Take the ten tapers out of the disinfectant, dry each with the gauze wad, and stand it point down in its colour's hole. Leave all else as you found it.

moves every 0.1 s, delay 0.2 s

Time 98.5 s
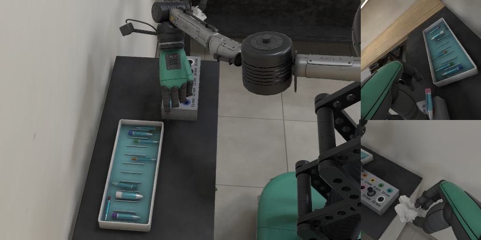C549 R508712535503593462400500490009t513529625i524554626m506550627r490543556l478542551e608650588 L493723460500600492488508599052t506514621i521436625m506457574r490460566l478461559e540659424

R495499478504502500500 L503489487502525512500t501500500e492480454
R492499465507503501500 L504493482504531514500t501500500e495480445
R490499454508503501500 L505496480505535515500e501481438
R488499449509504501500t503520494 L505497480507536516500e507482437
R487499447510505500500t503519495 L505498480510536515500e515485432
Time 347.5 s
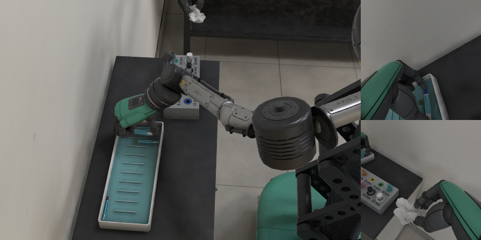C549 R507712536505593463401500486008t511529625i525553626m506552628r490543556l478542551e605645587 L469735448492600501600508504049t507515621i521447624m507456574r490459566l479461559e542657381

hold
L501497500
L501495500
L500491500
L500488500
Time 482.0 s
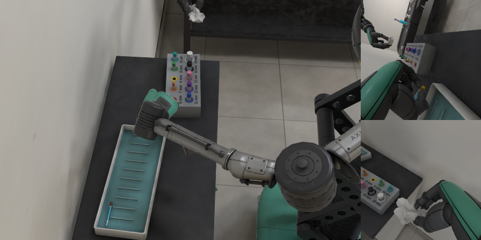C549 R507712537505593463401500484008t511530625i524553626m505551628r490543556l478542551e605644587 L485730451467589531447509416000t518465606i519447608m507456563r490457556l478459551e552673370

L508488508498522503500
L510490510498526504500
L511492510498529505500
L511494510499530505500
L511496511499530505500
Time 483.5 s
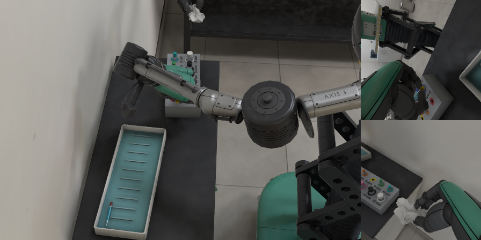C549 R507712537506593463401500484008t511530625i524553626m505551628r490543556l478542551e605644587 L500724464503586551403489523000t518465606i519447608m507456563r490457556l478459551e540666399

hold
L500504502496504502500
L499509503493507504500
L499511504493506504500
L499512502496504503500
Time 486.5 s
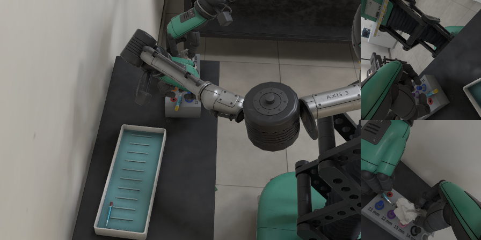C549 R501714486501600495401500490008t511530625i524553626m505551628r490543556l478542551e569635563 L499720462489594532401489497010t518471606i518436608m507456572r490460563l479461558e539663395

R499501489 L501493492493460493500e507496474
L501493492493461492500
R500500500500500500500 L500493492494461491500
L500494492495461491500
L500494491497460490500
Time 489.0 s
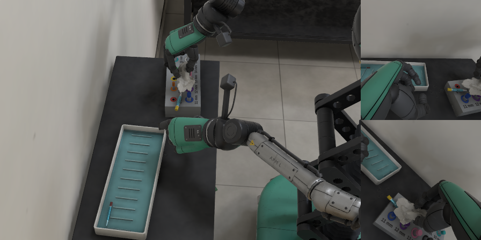C549 R500716478500600500400500491008t511530625i524553626m505551628r490543556l478542551e561636552 L501719439492572569599500512010t518471606i518435608m507457574r490460566l478461559e579665343

hold
hold
Lt500501502i499499503
Lt501508510i498490511
Lt500520517i497474517
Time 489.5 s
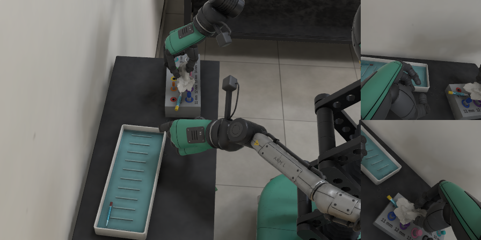C549 R500716478500600500400500491008t511530625i524553626m505551628r490543556l478542551e561636552 L501720439488570570599501516010t518471606i518435608m507457574r490460566l478461559e580666343

Lt499533515i499465512
Lt498531507i500473503
Lt498521500i501486498
Lt498509498
hold
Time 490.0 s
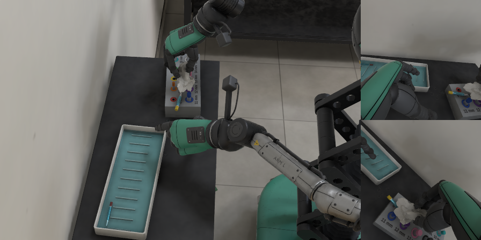C549 R500716478500600500400500491008t511530625i524553626m505551628r490543556l478542551e561636552 L501720439488570570599501516065t517507625i515397625m507457574r490460566l478461559e580666343

hold
R497501485
R495503470
R495509467
R497514474
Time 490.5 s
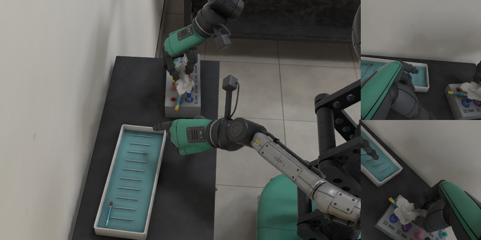C549 R499716474500600500400500491008t511530625i524553626m505551628r490543556l478542551e560636550 L501719440488570570599501516072t515512623i515394624m507457574r490460566l478461559e580666343

R499514485
R500512494
R500510500
R501509500
R500508500
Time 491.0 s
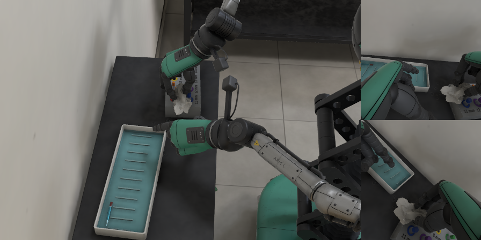C549 R498722465500600500400500491008t511530625i524553626m505551628r490543556l478542551e555640540 L501720439488570570599501516072t515512623i515394624m507457574r490460566l478461559e580666343

R499507500
R497505501
R495503501t505523493i497490496m500488493
R493502501t506526492i497489496m499487493
R493502500t506529490i497488495m498486492
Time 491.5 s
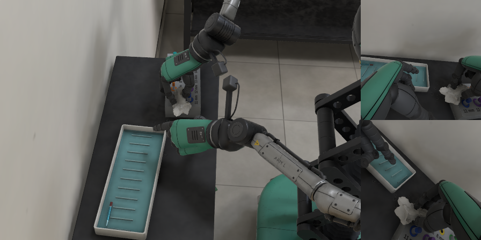C549 R497725465500600500400500491008t511529625i524553626m506551627r490543556l478542551e555643540 L501719439488570570599501516072t515512623i515394624m507457574r490460566l478461559e580666343

R493501500t506532488i497487494m496485491
R493501500t507534487i496486494m496484491
R493501501t508535487i496486494m497483490
R493502501t508534487m498482490
R494502501
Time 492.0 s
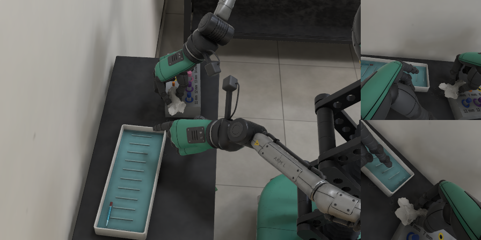C549 R494725465500600500400500491005t510531625i524551626m506551627r490543556l478542551e554643538 L501720439488570570599501516072t515512623i515394624m507457574r490460566l478461559e580666343

R495502501i494487494
R497502500
hold
hold
hold
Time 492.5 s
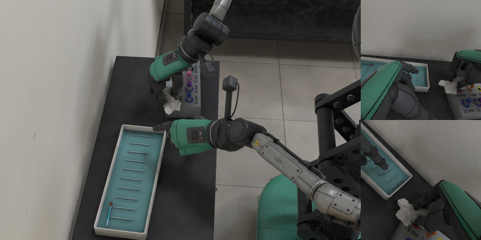C549 R491725465500600500400500491004t508532625i524551626m507552628r490543556l478542551e554644537 L501720439488570570599501516072t515512623i515394624m507457574r490460566l478461559e580666343

R499502501501501500500
R497503502
R495503502
R494502501
R494502501
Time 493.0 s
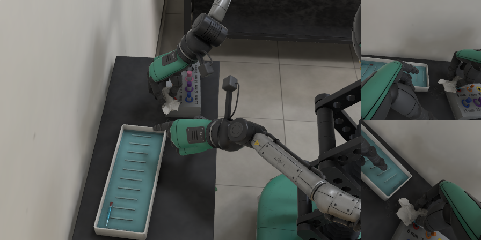C549 R490725465500600500400500492004t508532625i524551626m507552628r490543556l478542551e554644537 L501720439488570570599501516072t515512623i515394624m507457574r490460566l478461559e580666343

R493502501
R494502501
R495501501
R497500500t509525492i497490496m498484491
R499500500t509517495i498494497m498488493
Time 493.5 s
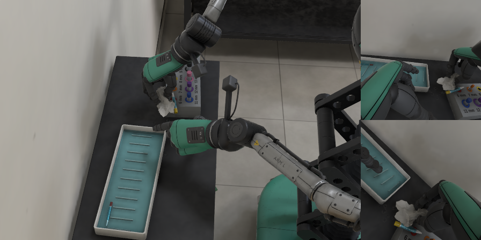C549 R487726465500600500400500492004t507532624i524550625m507552628r490543556l478542551e553645535 L501720439488570570599501516072t515512623i515394624m507457574r490460566l478461559e580666343

hold
Rt508518495
hold
hold
R501500499
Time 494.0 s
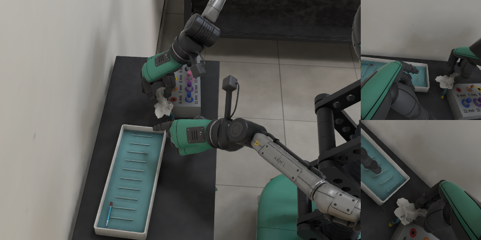C549 R486726466500600501400500491007t511530625i524553626m506552628r490543556l478542551e553645535 L501720439488570570599501516072t515512623i515394624m507457574r490460566l478461559e580666343

R503500498
R505499498
R505499498
R505500497
R505500496
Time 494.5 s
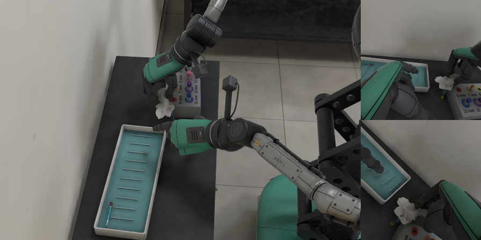C549 R488726465500600501400500491008t511530625i524553626m506551627r490543556l478542551e553645535 L501720439488570570599501516072t515512623i515394624m507457574r490460566l478461559e580666343

R505500496
R505500496
R504500495
R503500495
R502501495
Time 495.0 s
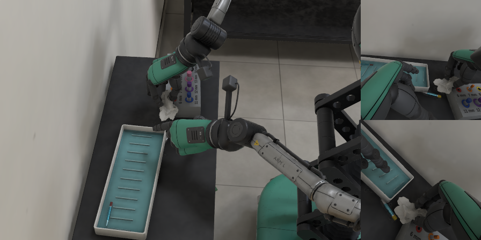C549 R490726463500600501400500491008t512530625i524553626m506551627r490543556l478542551e553645535 L501720439488570570599501516072t515512623i515394624m507457574r490460566l478461559e580666343

R502501495
R502501495
R502502494
R502502494
R502503494
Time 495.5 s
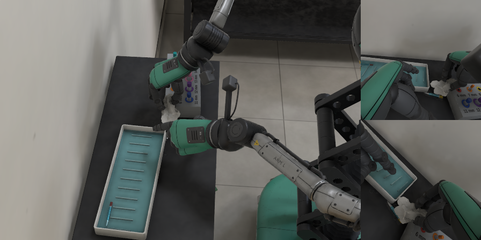C549 R491727460500600501400500492008t512530625i524553626m506551627r490543556l478542551e553645533 L501720439488570570599501516072t515512623i515394624m507457574r490460566l478461559e580666343

R501503495
R501503495
R501502496
R501501497
R501500498
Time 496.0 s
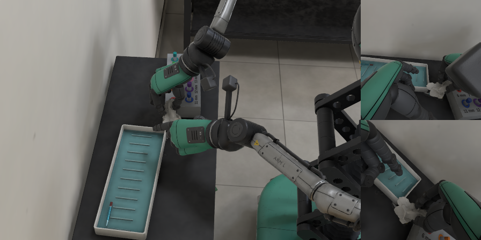C549 R492728458500600501400500491008t512529625i524553626m506551627r490543556l478542551e552646531 L501720439488570570599501516072t515512623i515394624m507457574r490460566l478461559e580666343

hold
hold
hold
R500502497 L500499496
R500505494 L500498493
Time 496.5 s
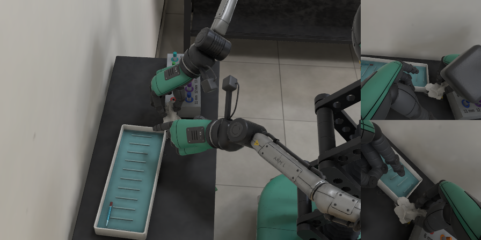C549 R492728457500600501400500491008t512529625i524553626m506551627r490543556l478542551e552646530 L501720439488570570599501516072t515512623i515394624m507457574r490460566l478461559e580666343

R501508493499500500500 L499497489499500499500
R501509495 L499496487
R500510497 L499497488
R500510499 L500498491
R500509500 L500499495
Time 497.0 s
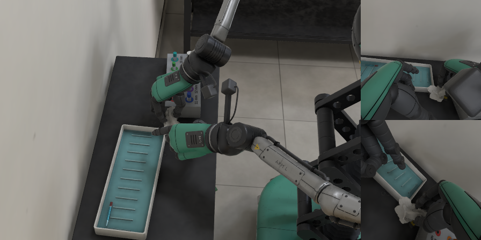C549 R492732454500600500400500491008t512529625i524553626m506551627r490543556l478542551e552649528 L501718435489571569599500516072t515512623i515394624m507457574r490460566l478461559e582664341

R500507500
R500506500
R500505500t504521494i498491497m499488494
Rt505524492i498489496m499487493
Rt505527491i497487495m499486492
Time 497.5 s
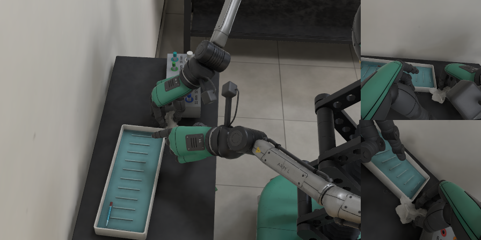C549 R492735454500600500400500492008t512529625i524553626m506551627r490543556l478542551e552651527 L501718433489571569599500516072t515512623i515394624m507457574r490460566l478461559e583662340

Rt506530489i496486494m499484491
Rt506532488i496486494m499483490
Rt507534486i496484493m499482489
R503501500
R505501499
